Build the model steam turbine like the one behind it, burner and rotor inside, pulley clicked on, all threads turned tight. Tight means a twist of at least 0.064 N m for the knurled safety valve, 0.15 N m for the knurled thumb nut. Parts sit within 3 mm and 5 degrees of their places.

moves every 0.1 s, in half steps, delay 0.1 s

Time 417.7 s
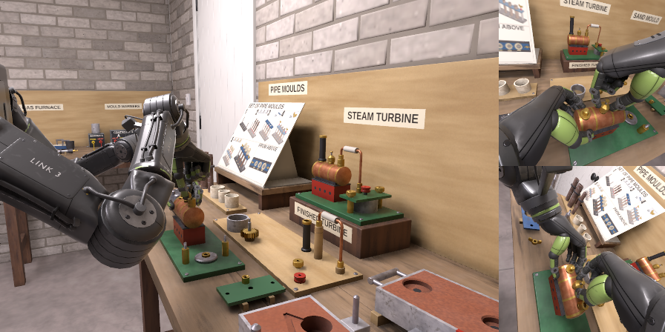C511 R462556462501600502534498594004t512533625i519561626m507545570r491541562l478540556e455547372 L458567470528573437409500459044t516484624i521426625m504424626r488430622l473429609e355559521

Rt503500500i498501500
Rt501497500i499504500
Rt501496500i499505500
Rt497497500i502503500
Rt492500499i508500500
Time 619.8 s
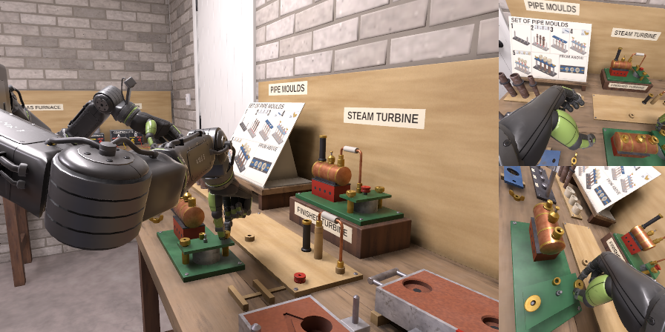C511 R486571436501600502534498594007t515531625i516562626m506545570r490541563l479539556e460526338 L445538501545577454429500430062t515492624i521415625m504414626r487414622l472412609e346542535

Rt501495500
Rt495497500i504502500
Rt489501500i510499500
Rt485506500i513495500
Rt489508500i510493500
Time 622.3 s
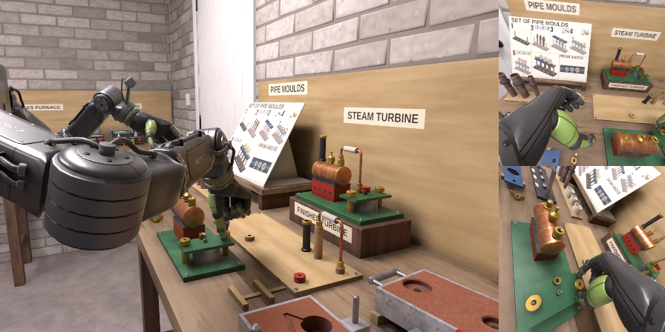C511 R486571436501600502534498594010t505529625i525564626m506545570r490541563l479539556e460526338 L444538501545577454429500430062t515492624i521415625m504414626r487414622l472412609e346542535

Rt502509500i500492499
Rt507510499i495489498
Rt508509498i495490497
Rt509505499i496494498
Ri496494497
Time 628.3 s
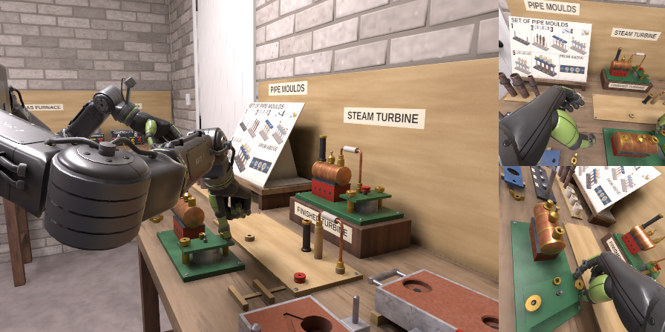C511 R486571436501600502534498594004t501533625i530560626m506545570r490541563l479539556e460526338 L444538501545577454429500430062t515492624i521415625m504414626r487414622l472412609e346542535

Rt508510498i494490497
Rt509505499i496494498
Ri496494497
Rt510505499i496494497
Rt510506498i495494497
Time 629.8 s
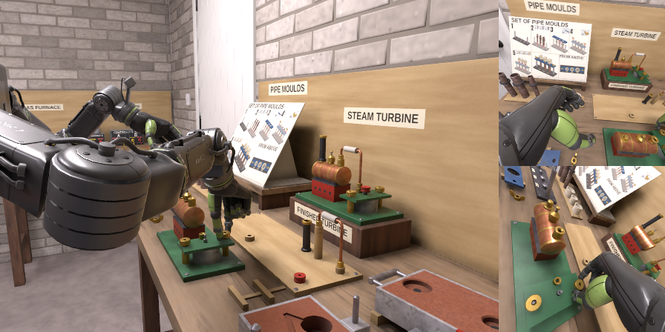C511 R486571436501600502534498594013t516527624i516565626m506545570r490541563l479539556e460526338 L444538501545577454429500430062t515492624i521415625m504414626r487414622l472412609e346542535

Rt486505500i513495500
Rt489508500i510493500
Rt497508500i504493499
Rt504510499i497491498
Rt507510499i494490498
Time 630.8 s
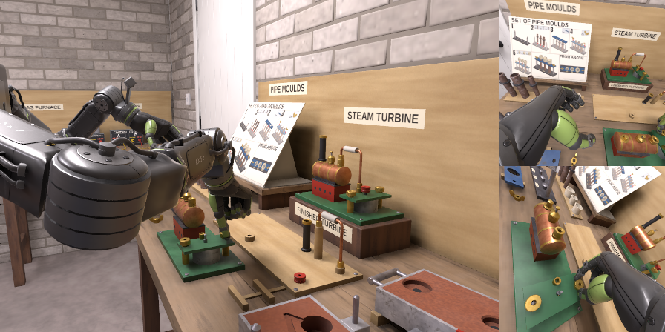C511 R486571436501600502534498594002t505534625i525558626m506545570r490541563l479539556e460526338 L444538501545577454429500430062t515492624i521415625m504414626r487414622l472412609e346542535

Rt510507498i495493497
Rt510508497i495492497
Rt509509497i496491497
hold
Rt503499500i498501500
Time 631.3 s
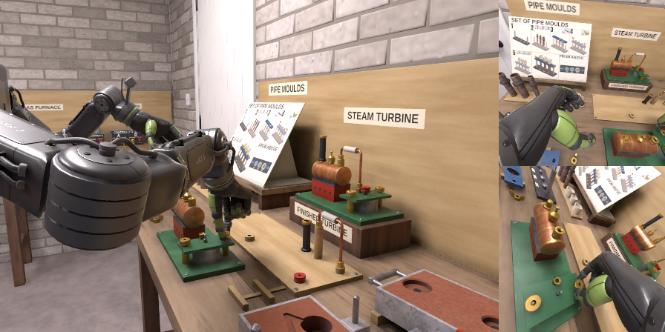C511 R486571436501600502534498594007t515531624i516562626m506545570r490541563l479539556e460526338 L445538501545577454429499430062t515492624i521415625m504414626r487414622l472412609e346542535

Rt502496500i499503500
Rt501495500i499504500
Rt498496500i502503500
Rt491499500i507501500
Rt486504500i512497500
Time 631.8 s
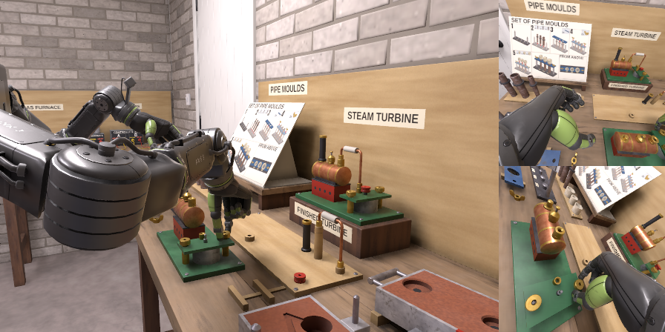C511 R486571436501600502534498594014t515526625i516566626m506545570r490541563l479539556e460526338 L444538501545577454429500430062t515492624i521415625m504414626r487414622l472412609e346542535

Rt486507500i512494500
R498498500t493508500i507493500
Rt501509500i500491499
Rt507511499i495489497
Rt508510499i494490497
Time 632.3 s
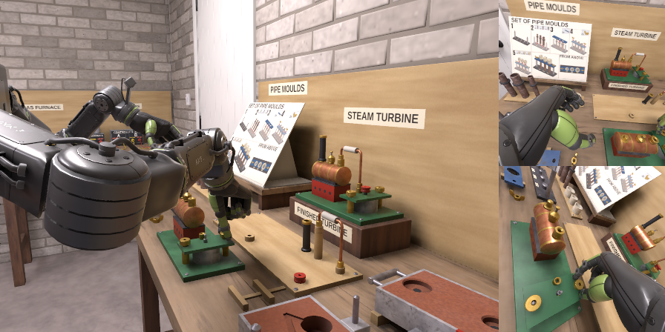C511 R486571436501600502534498594000t502536625i528557626m506545570r490541563l479539556e460526338 L444538501545577454429500430062t515492624i521415625m504414626r487414622l472412609e346542535

Rt509506499i496494498
Rt509505499i496494498
Rt510505499i496494498
Rt510506498i495494497
Rt510507498i494494497
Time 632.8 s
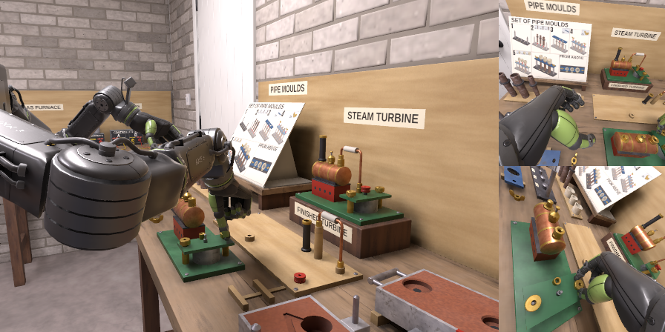C511 R486571436501600502534498594002t506534625i524558626m506545570r490541563l479539556e460526338 L444538501545577454429500430062t515492624i521415625m504414626r487414622l472412609e346542535

Rt510508497i494493497
Rt510509497i495492497
Rt509510497
hold
R498498498t502498500i499502500
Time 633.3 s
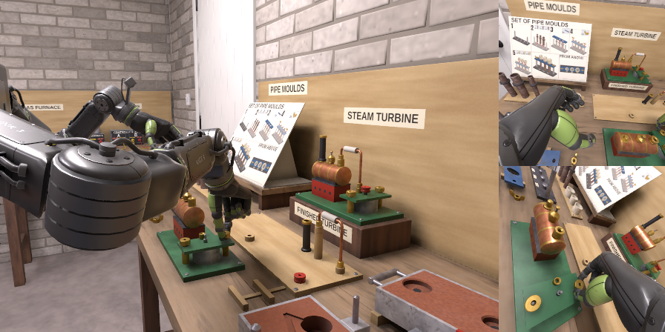C511 R486571436501600502534498594007t515531625i516562626m506545570r490541563l479539556e460526338 L445538501545577454429499430062t515492624i521415625m504414626r487414622l472412609e346542535

Rt501495500i499505500
Rt499495500i500504500
Rt494497500i505502500
Rt488502500i511498500
Rt486506500i513495500
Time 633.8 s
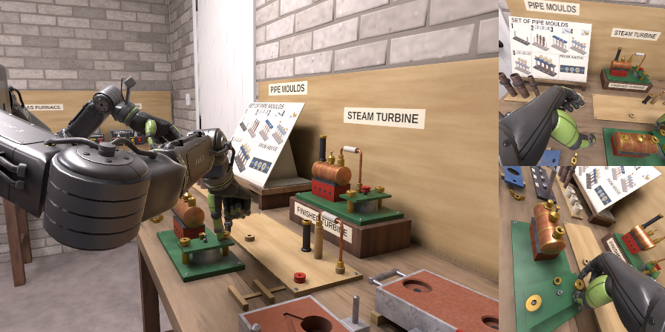C511 R486571436501600502534498594013t510527625i521566626m506545570r490541563l479539556e460526338 L444538501545577454429500430062t515492624i521415625m504414626r487414622l472412609e346542535

Rt490508500i509493500
Rt498509499i502492499
Rt505510499i496490498
Rt508510498i494490497
Rt509505500i496493498
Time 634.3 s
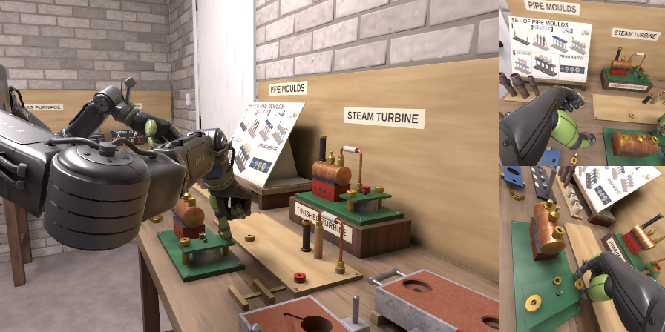C511 R486571436501600502534498594000t503537624i527557626m506545570r490541563l479539556e460526338 L444538501545577454429500430062t515492624i521415625m504414626r487414622l472412609e346542535

Ri497494498
Rt509505499i496494497
Rt509506498i495494497
Rt510506498i494494497
Rt511507497i495493497
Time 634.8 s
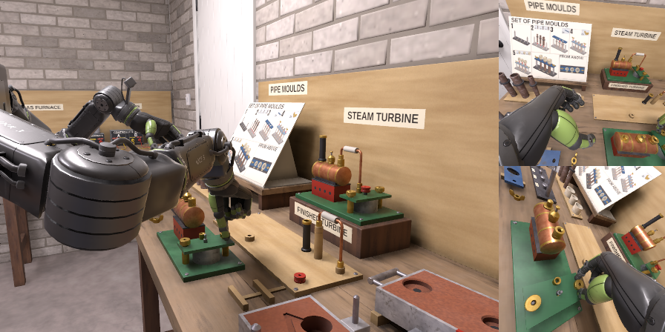C511 R486571436501600502534498594004t507533625i522560626m506545570r490541563l479539556e460526338 L444538501545577454429500430062t515492624i521415625m504414626r487414622l472412609e346542535

Rt510508497i495492497
Rt509509497
hold
Rt503499500i498501500
Rt503496500i499504500
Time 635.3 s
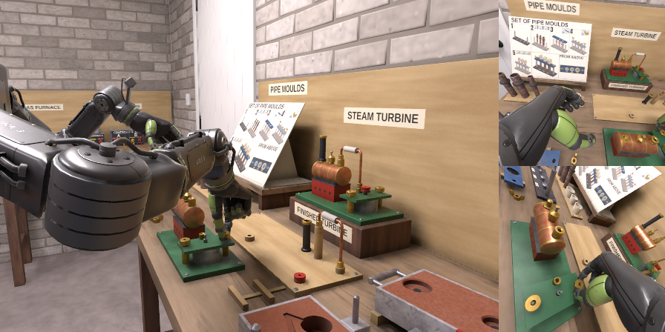C511 R486571436501600502534498594007t515531625i516562626m506545570r490541563l479539556e460526338 L445538501545577454429499430062t515492624i521415625m504414626r487414622l472412609e346542535

Rt502495500i499504500
Rt497497500i503503500
Rt490500500i509500500
Rt485505500i512496500
Rt487507500i512494500
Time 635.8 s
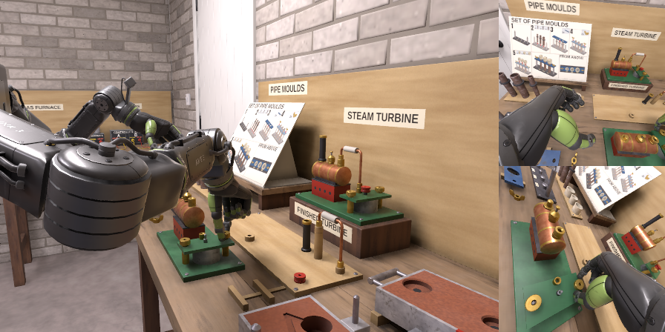C511 R486571436501600502534498594013t510527625i521566626m506545570r490541563l479539556e460526338 L444538501545577454429500430062t515492624i521415625m504414626r487414622l472412609e346542535

Rt494508500i505493500
Rt503509499i499491498
Rt508510499i494489497
Rt509506500i495492498
hold
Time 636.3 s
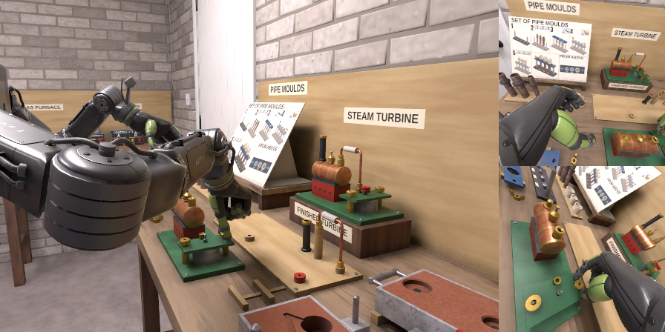C511 R486571436501600502534498594000t503536625i527556626m506545570r490541563l479539556e460526338 L444538501545577454429500430062t515492624i521415625m504414626r487414622l472412609e346542535

Rt509505499i496494498
Rt509506498i495494497
Rt510506498i494494497
Rt510507498i494494497
Rt510508497i495492497
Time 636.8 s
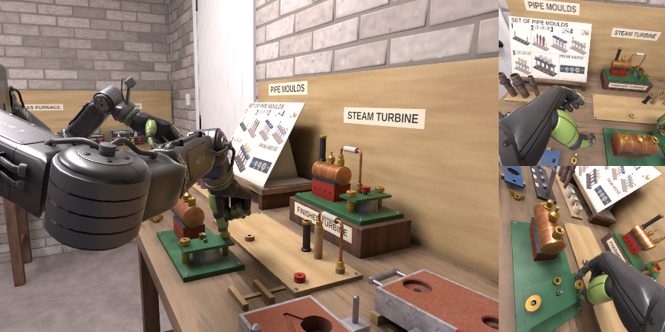C511 R486571436501600502534498594004t508533625i522560626m506545570r490541563l479539556e460526338 L444538501545577454429499430062t515492624i521415625m504414626r487414622l472412609e346542535

Rt509509497i496491497
Rt508510497
Rt504500500i498500500
Rt502497500i499503500
Rt501495500i499505500
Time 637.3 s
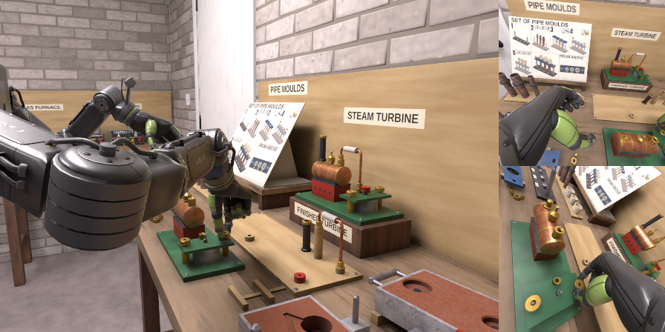C511 R486571436501600502534498594009t516530625i515563626m506545570r490541563l479539556e460526338 L444538501545577454429500430062t515492624i521415625m504414626r487414622l472412609e346542535

Rt499496499i501503499
Rt492499500i506501500
Rt487503500i512497500
Rt486507500i513494500
Rt492508500i508493500
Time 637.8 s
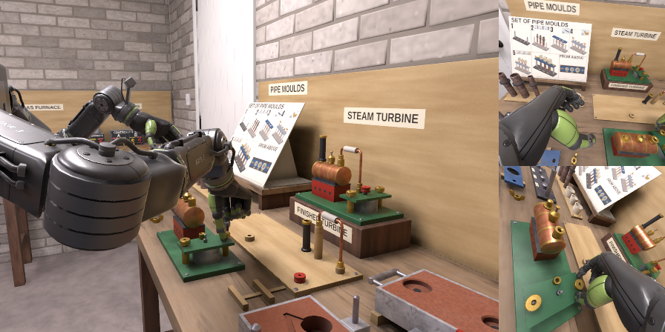C511 R486571436501600502534498594011t506528625i524564626m506545570r490541563l479539556e460526338 L444538501545577454429500430062t515492624i521415625m504414626r487414622l472412609e346542535

Rt500509500i501492499
Rt506510499i495490498
Rt508510498i494490497
Rt509505499i496494498
Ri496494498
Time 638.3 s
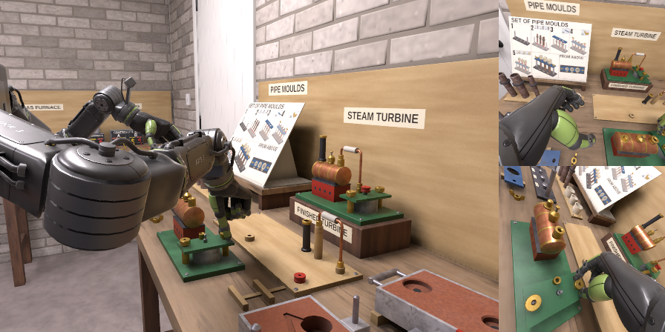C511 R486571436501600502534498594000t503537624i526556626m506545570r490541563l479539556e460526338 L444538501545577454429500430062t515492624i521415625m504414626r487414622l472412609e346542535

Rt510505499i496494497
Ri495494497
Rt510507498i495494497
Rt510507497i494493497
Rt510508497i495492497
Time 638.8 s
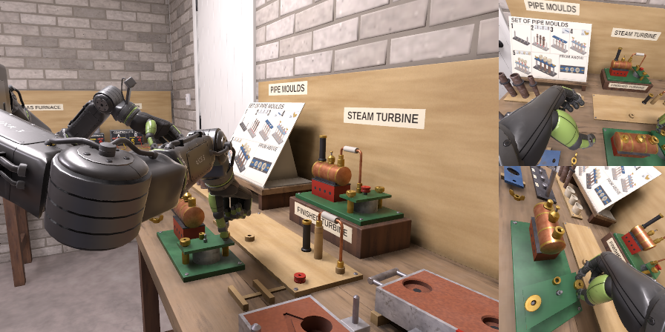C511 R486571436501600502534498594005t509533625i521560626m506545570r490541563l479539556e460526338 L444538501545577454429500430062t515492624i521415625m504414626r487414622l472412609e346542535

Rt509509497
hold
Rt503498500i498502500
Rt502495500i498505500
Rt501495500
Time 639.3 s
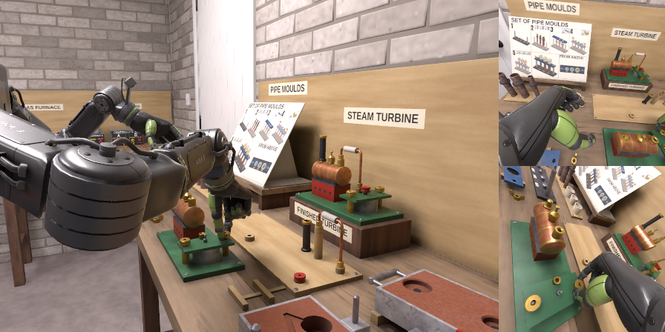C511 R486571436501600502534498594009t516530625i516563626m506545570r490541563l479539556e460526338 L445538501545577454429500430062t515492624i521415625m504414626r487414622l472412609e346542535

Rt495497500i504502500
Rt489501500i510499500
Rt485506500i513495500
Rt489508500i511493500
Rt496508499i504492499
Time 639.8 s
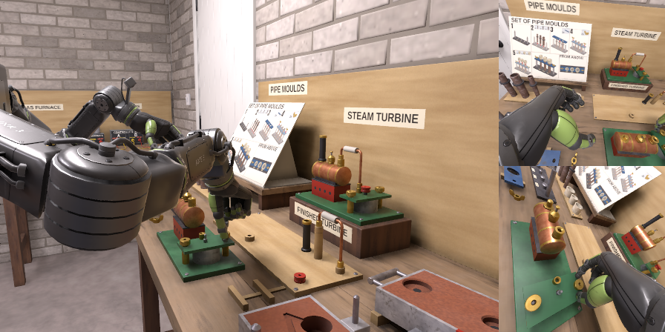C511 R486571436501600502534498594007t502531625i528562626m506545570r490541563l479539556e460526338 L444538501545577454429499430062t515492624i521415625m504414626r487414622l472412609e346542535

Rt504510499i497491498
Rt508510499i494490497
Rt509506500i495493498
Ri496494498
Rt509505499i496494498
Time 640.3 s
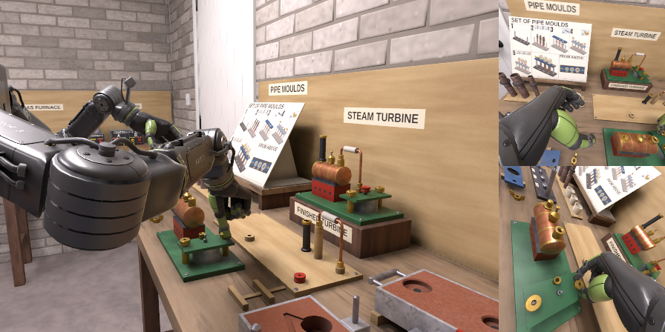C511 R486571436501600502534498594000t504536625i526557626m506545570r490541563l479539556e460526338 L444538501545577454429500430062t515492624i521415625m504414626r487414622l472412609e346542535

Rt509506498i495494497
Rt510506498i495494497
Rt510507497i494493497
Rt510508497i495492497
Rt509509497
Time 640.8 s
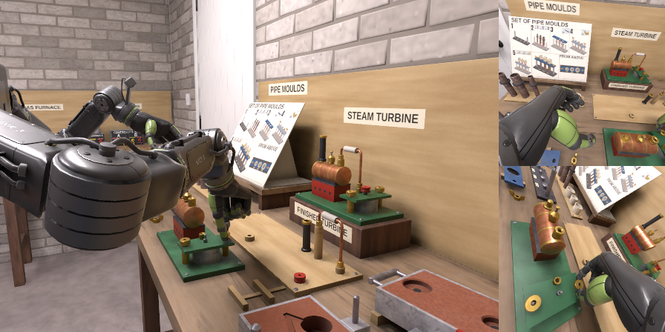C511 R486571436501600502534498594006t510532625i519561626m506545570r490541563l479539556e460526338 L444538501545577454429499430062t515492624i521415625m504414626r487414622l472412609e346542535

R498498498
Rt503499500i498501500
Rt502497500i498504500
Rt502495500i499505500
Rt498497500i502503500
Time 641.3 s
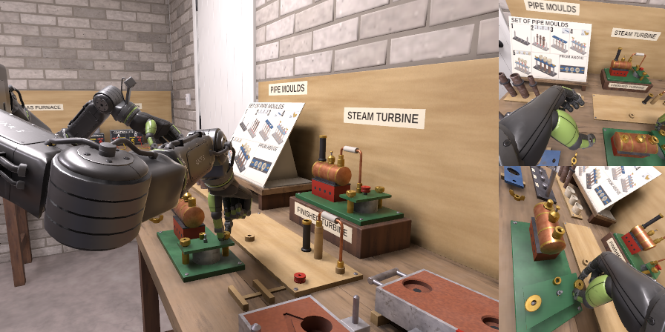C511 R486571436501600502534498594011t516528625i515565626m506545570r490541563l479539556e460526338 L444538501545577454429500430062t515492624i521415625m504414626r487414622l472412609e346542535

Rt491499500i508500500
Rt486504500i512496500
Rt486507500i512494500
Rt493508500i506493500
Rt502509500i500492499
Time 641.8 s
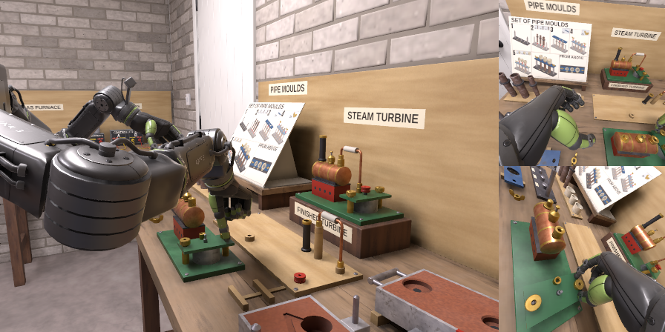C511 R486571436501600502534498594007t501531625i529562626m506545570r490541563l479539556e460526338 L444538501545577454429499430062t515492624i521415625m504414626r487414622l472412609e346542535

Rt507510499i495490498
Rt508509498i494490497
Rt509505499i496494498
Ri496494497
Rt510505499i496494497
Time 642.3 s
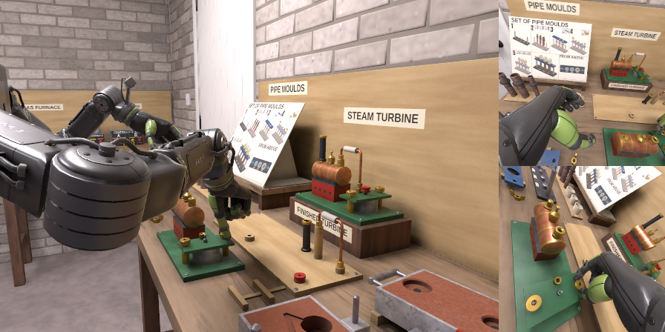C511 R486571436501600502534498594000t504536624i526557626m506545570r490541563l479539556e460526338 L444538501545577454429500430062t515492624i521415625m504414626r487414622l472412609e346542535

Rt510506498i495494497
Rt510507498i494494497
Rt510508497
Rt510509497i496491497
R498498498
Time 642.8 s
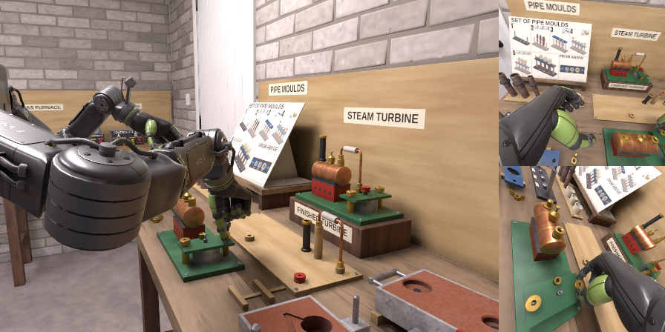C511 R486571436501600502534498594006t511532625i519561626m506545570r490541563l479539556e460526338 L444538501545577454429500430062t515492624i521415625m504414626r487414622l472412609e346542535

Rt507510497
Rt504497500i498502500
Rt503495500i498505500
Rt501495500i499504500
Rt494498500i505502500
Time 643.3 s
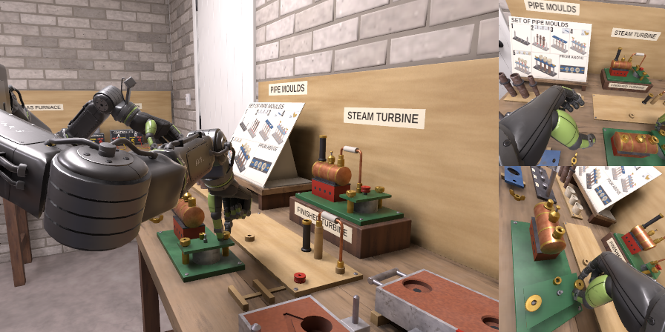C511 R486571436501600502534498594011t516528624i515565626m506545570r490541563l479539556e460526338 L444538501545577454429500430062t515492624i521415625m504414626r487414622l472412609e346542535

Rt488502500i511498500
Rt485506500i513495500
Rt490507500i509493500
Rt498508500i502492499
Rt505510499i496490498
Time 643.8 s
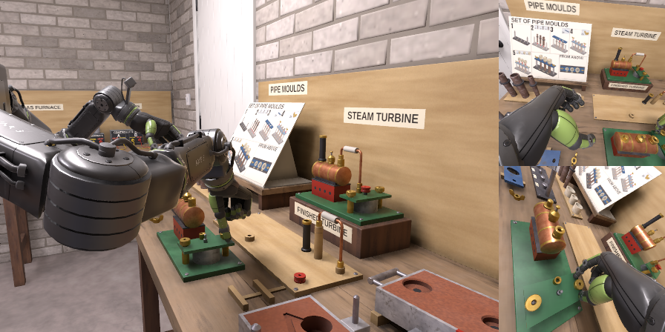C511 R486571436501600502534498594005t501532625i529560626m506545570r490541563l479539556e460526338 L444538501545577454429500430062t515492624i521415625m504414626r487414622l472412609e346542535

Rt508511499i494490497
Rt509506499i496493498
Ri496494498
Rt509505499
Rt509505498i495494497
Rt510506498i494494497
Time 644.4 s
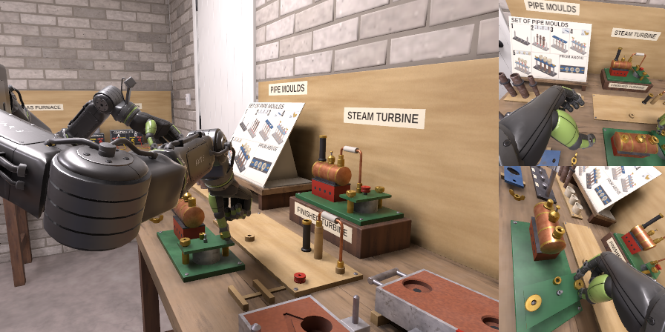C511 R486571436501600502534498594001t505535624i525558626m506545570r490541563l479539556e460526338 L444538501545577454429500430062t515492624i521415625m504414626r487414622l472412609e346542535

Rt511507498i494493497
Rt511508498i495492497
Rt511509497i497491497
hold
Rt506498500i498501500
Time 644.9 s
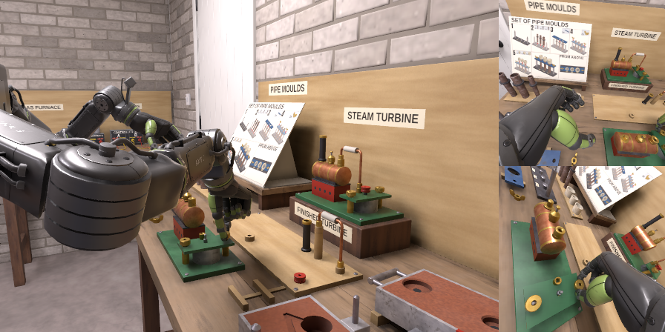C511 R486571436501600502534498594006t511532624i517561626m506545570r490541563l479539556e460526338 L444538501545577454429500430062t515492624i521415625m504414626r487414622l472412609e346542535

Rt505496500i498504500
Rt504495500i499505500
Rt497497500i503503500
Rt490500500i509500500
Rt485505500i512495500
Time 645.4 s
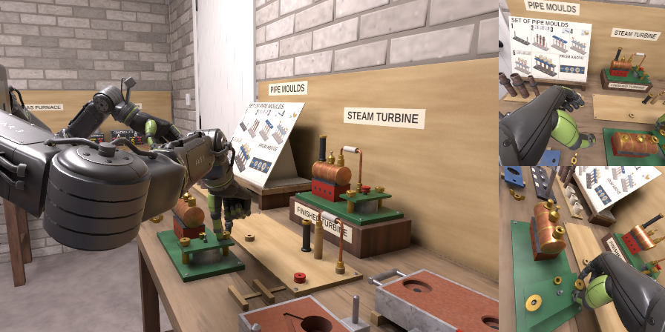C511 R486571436501600502534498594014t514527624i517566626m506545570r490541563l479539556e460526338 L444538501545577454429500430062t515492624i521415625m504414626r487414622l472412609e346542535

Rt487507500i511493500
Rt495508500i505493499
Rt503509499i499491498
Rt508511499i495490497
Rt509506499i495492498
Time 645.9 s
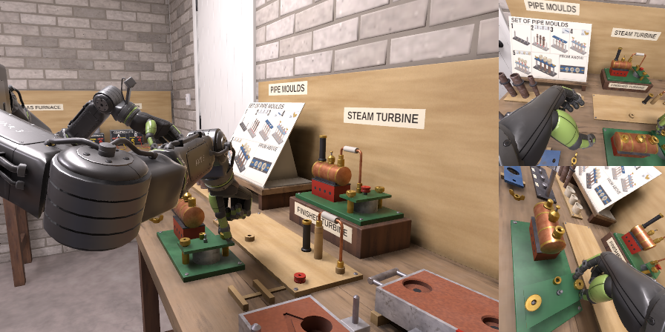C511 R486571436501600502534498594001t502535624i529557625m506545570r490541563l479539556e460526338 L444538501545577454429500430062t515492624i521415625m504414626r487414622l472412609e346542535

Rt508505500
Rt508505499i495494498
Rt509505499
Rt510506498i494494497
Rt511506498i494494497
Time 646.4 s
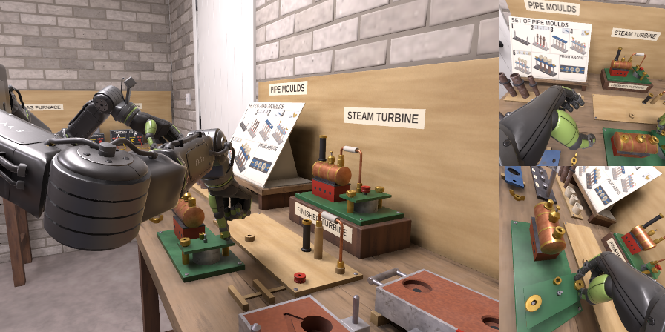C511 R486571436501600502534498594001t504535624i524558626m506545570r490541563l479539556e460526338 L444538501545577454429500430062t515492624i521415625m504414626r487414622l472412609e346542535

Rt512507498i494493497
Rt513508498i496492497
hold
Rt508508498
Rt507504499i500495499
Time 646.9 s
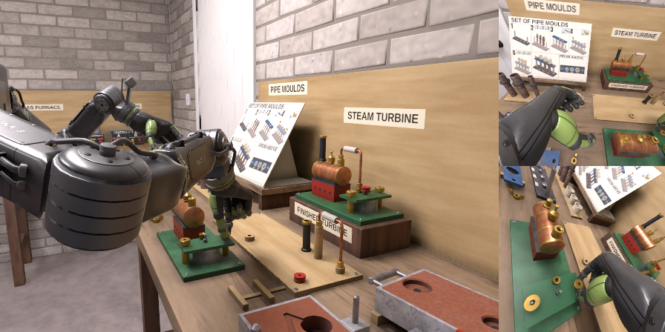C511 R486571436501600502534498594005t510533624i516562626m506545570r490541563l479539556e460526338 L445538501545577454429499430062t515492624i521415625m504414626r487414622l472412609e346542535

Rt507497500i499502500
Rt507494500i499505500
Rt504495500i499504500
Rt500497500
hold
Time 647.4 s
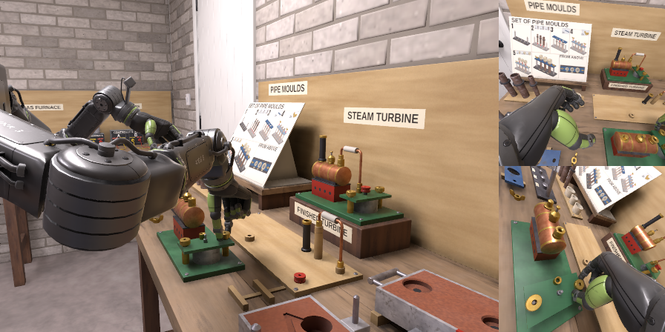C511 R486571436501600502534498594013t517527624i515566626m506545570r490541563l479539556e460526338 L444538501545577454429500430062t515492624i521415625m504414626r487414622l472412609e346542535

Rt499500500
hold
Rt499500500i500501499m500500502r500500502l500500501
Rl500500503
Rt499499500i500502499m500500502r500500502l500500502
Rt500498500i500503500m500500502r500500502l500500502
Rt500498500
R498500500m500499501
Rm500499501
R498500498
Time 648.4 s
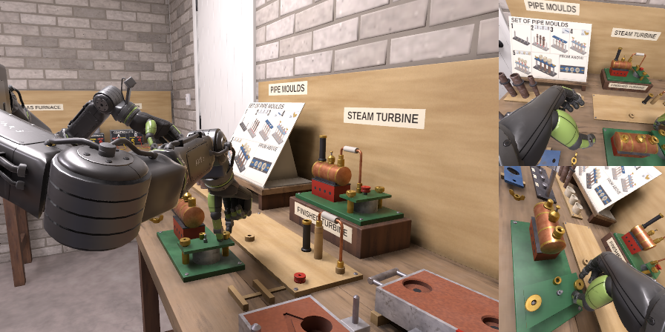C511 R486571436501600502534498594017t515525624i515569625m506544573r490541566l479539559e460526338 L444538501545577454429500430062t515492624i521415625m504414626r487414622l472412609e346542535

R498500498
hold
hold
R500500500
hold
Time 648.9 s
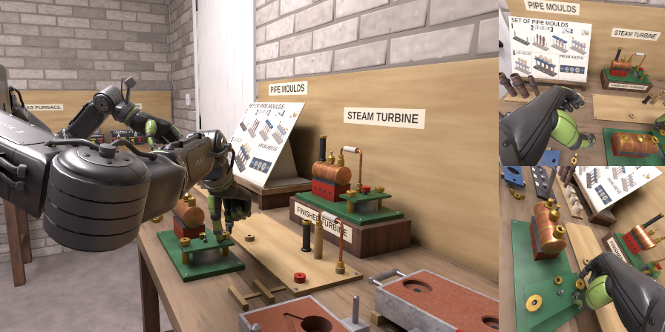C511 R486572436501600502534498594017t515525624i515569625m506544574r490541566l479539559e460527338 L444538501545577454429500430062t515492624i521415625m504414626r487414622l472412609e346542535

R498500498
R498498498
hold
Rt499500500
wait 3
Rt500505500i499496500
hold
Ri500495500
Rt500504500i500495500
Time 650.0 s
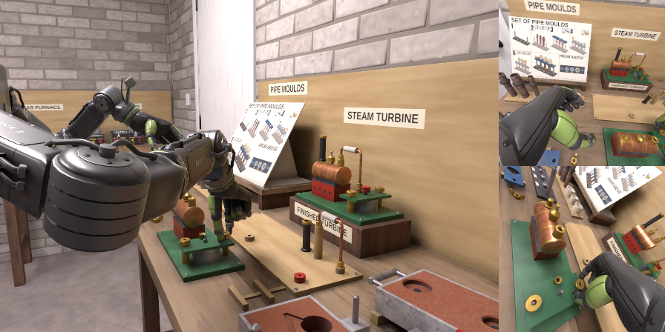C511 R486572436501600502534498594011t515528624i515566625m506544574r490541566l479539559e460527338 L444538501545577454429500430062t515492624i521415625m504414626r487414622l472412609e346542535

Rt500504500i500495500
Ri500495500
Rt500501499i500497499
R498500498t501506498i501492497m500500499r500500499l500500499
R498502498t501511497i502488496m500500497r500500497l501500497
Rt501512497i502487496
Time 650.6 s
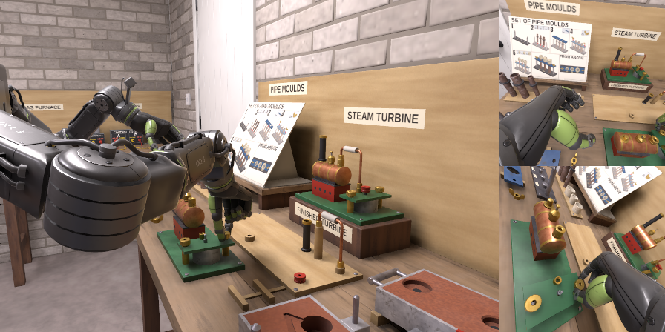C511 R486572436501600502534498594007t515531624i515562625m506544573r490541565l479539558e460527338 L444538501545577454429499430062t515492624i521415625m504414626r487414622l472412609e346542535

R496502498m500500497r500500497l501501497
Rm500500497r500500497l501500498
Rm500500497l500500498
R498504498m500500497r500500497l500500498
hold
Rm500500497r500500497l500501498
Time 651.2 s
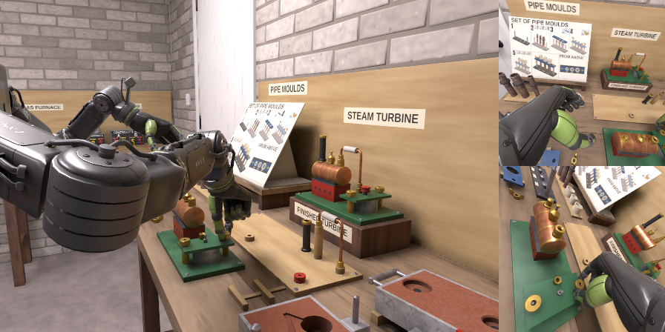C511 R486572436501600502534498594007t515531624i515562625m507544568r491540560l479540554e460527338 L444538501545577454429500430062t515492624i521415625m504414626r487414622l472412609e346542535

R496502498
Rm500500497r499501498l500501498
hold
Rm500501498l500501499
Rm500501498r500501499l500501499
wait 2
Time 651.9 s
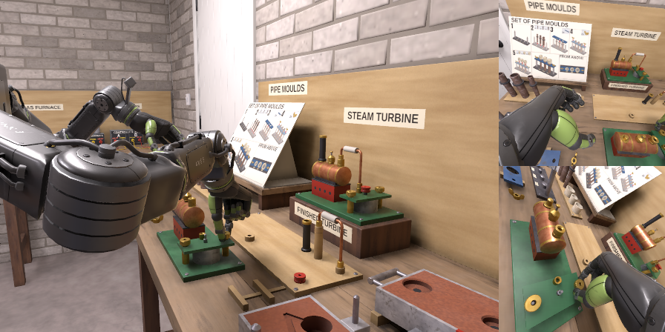C511 R486572436501600502534498594007t515531624i515562625m507545562r490543556l478542551e460527338 L444538501545577454429500430062t515492624i521415625m504414626r487414622l472412609e346542535

Rr500502499
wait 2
R498504500498506500500
R498502500498520500500
R498502498500528502500
R498502498500530500500
R498502498500532500500
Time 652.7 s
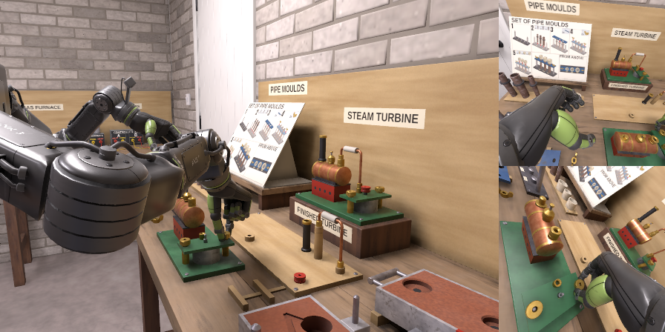C511 R486572436501600501545498589007t513531624i515562625m507545562r490543556l478542551e460527339 L444538501545577454429500430062t515492624i521415625m504414626r487414622l472412609e346542535

R498502498500532500500t505512497
R498498498500488500500
hold
hold
R496498500
